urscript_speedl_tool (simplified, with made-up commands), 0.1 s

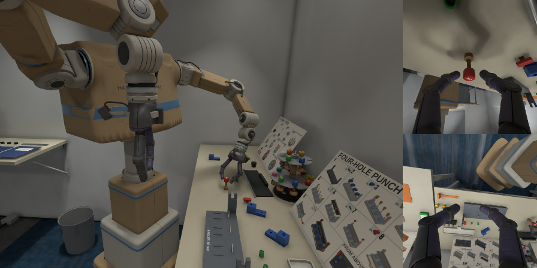R -118 194 428, 0 100 0, -3 0 100, 38, tips 0 -27 146, 0 27 147. L 129 455 907, -42 83 -38, 66 -1 -75, 37, tips 0 27 146, 0 -27 146. Base. Camera 1291, 0 26 97, 100 -1 0

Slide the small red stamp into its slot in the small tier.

right: speedl(in_tool([0.000, 0.000, 0.000, 0.00, 0.00, 0.00]), a=5)
right: rq_move(179)
right: set_thumb([0.000, 0.000, 0.000])
right: set_index([0.000, 0.000, 0.000])
left: speedl(in_tool([0.000, 0.000, 0.000, 0.00, 0.00, 0.00]), a=5)
left: rq_move(197)
left: set_thumb([0.000, 0.000, 0.000])
left: set_index([0.000, 0.000, 0.000])
set_base([0.000, 0.000, 0.00])
